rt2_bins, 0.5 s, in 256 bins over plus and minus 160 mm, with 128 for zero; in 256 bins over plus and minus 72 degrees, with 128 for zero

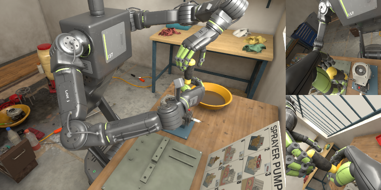R 462 -34 1095, -53 85 -6, 85 52 -6, 19, tips 15 28 124, 23 61 125, 6 63 126, -10 43 56, -22 42 51. L 458 -28 1162, -1 0 -100, 75 66 -1, 58, tips 15 -10 125, 21 -83 125, 4 -84 125, -13 -84 122, -28 -86 109. Base. Camera 604 -639 1476, -40 70 -60, 87 48 -2

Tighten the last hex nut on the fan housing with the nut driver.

0 128 126 140 128 128 128 243 128 128 128 128 128 128 128 128 128 128 128 128 128 128 128 129 128 177 128 128 128 99 128 128 128 128 128 128 128 128 128 128 128 128 128 128 128 128 128 128
